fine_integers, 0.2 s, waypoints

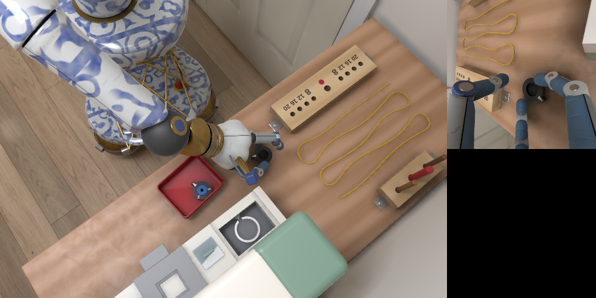R 574 191 33, 17 69 -70, -17 -68 -71, 43, tips 0 -30 147, 26 14 147, -25 15 146. Base. Camera 754 21 747, -29 12 -95, 38 92 0
57361,19129,3250,-23322,2782,-1133,4317,0,-2953,14654,2596,1442,14668,-2538,1508,14619,0,0,0

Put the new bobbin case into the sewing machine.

57469,19265,2892,-23322,2796,-1171,2227,0,-1700,14653,1461,822,14667,-1630,899,14618,11,22,4
